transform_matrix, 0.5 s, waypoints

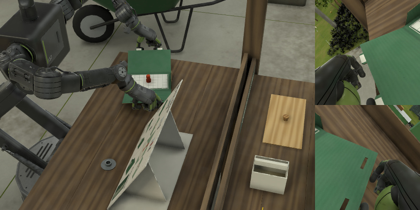R 539 -114 32, 0 0 -100, 97 26 0, 27, tips 16 18 106, 16 76 107, 6 44 75, -10 40 66, -21 39 60. L 421 302 26, -1 0 -100, -97 -26 1, 28, tips 16 -17 107, 16 -76 107, 6 -43 75, -10 -40 66, -21 -39 59. Base. Camera 1008 -1416 1248, -23 72 -65, 96 28 -4
right matrix: -0.262 0.965 -0.004 0.539 0.965 0.262 0.000 -0.114 0.001 -0.004 -1.000 0.032; gripper: 0.027; thumb: 0.016 0.018 0.106; index: 0.016 0.076 0.107; middle: 0.006 0.044 0.075; ring: -0.010 0.040 0.066; little: -0.021 0.039 0.060
left matrix: 0.258 -0.966 -0.009 0.421 -0.966 -0.258 0.000 0.302 -0.003 0.008 -1.000 0.026; gripper: 0.028; thumb: 0.016 -0.017 0.107; index: 0.016 -0.076 0.107; middle: 0.006 -0.043 0.075; ring: -0.010 -0.040 0.066; little: -0.021 -0.039 0.059
base: 0.000 0.000 0.000

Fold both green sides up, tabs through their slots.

right matrix: -0.264 0.965 -0.003 0.535 0.965 0.264 0.000 -0.102 0.001 -0.002 -1.000 0.038; thumb: 0.015 0.018 0.106; middle: 0.006 0.044 0.074; ring: -0.010 0.040 0.067
left matrix: 0.265 -0.964 0.000 0.427 -0.964 -0.265 -0.008 0.292 0.008 0.003 -1.000 0.033; gripper: 0.027; thumb: 0.015 -0.018 0.106; middle: 0.006 -0.044 0.074; little: -0.022 -0.039 0.059
